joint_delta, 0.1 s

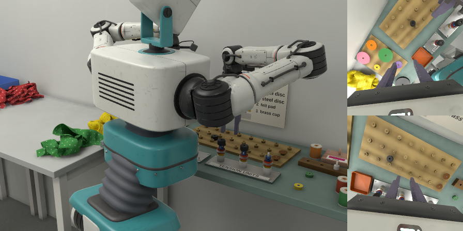R joints 104 14 -98 101 -77 83 -121, 386 -1 81, 0 -1 -100, 46 -89 1, 35. L joints 113 60 -89 134 -67 96 -132, 299 216 152, 0 0 -100, -46 -89 0, 60. Torso joints 317. Base. Camera -616 -873 585, 62 72 -33, 76 -65 0

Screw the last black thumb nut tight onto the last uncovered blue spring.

R477416498408487493494500 L500501500500500499499500 B500500500
